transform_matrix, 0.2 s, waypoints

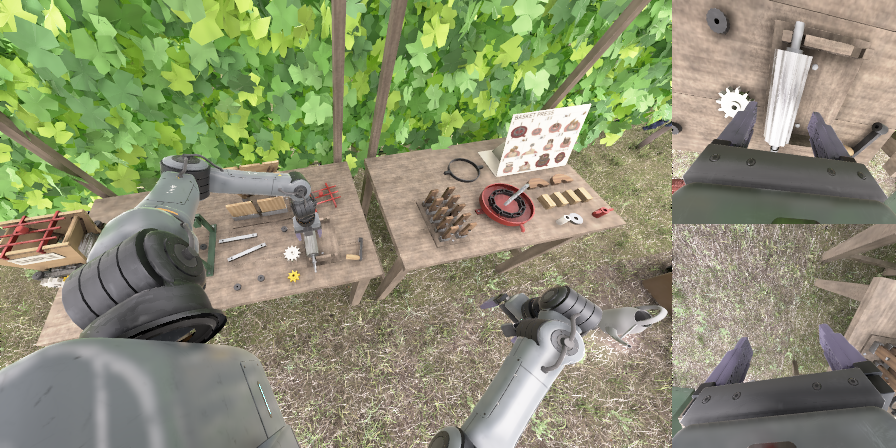R 628 -132 223, 0 0 -100, 0 100 0, 94. L 331 469 77, 0 0 -100, 93 -36 0, 72. Base. Head 57 60. Camera 196 56 905, 27 42 -87, 84 -54 0
right matrix: -1.000 0.000 0.000 0.628 0.000 1.000 0.000 -0.132 0.000 0.000 -1.000 0.223; gripper: 0.094
left matrix: 0.358 0.934 -0.001 0.331 0.934 -0.358 -0.002 0.469 -0.002 0.000 -1.000 0.077; gripper: 0.072
base: 0.000 0.000 0.000
head: 0.999 1.051

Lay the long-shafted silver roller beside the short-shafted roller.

right matrix: -1.000 0.000 0.000 0.628 0.000 1.000 0.000 -0.132 0.000 0.000 -1.000 0.224
left matrix: 0.361 0.933 -0.003 0.330 0.933 -0.361 -0.002 0.470 -0.003 -0.002 -1.000 0.054; gripper: 0.066
head: 0.986 1.049
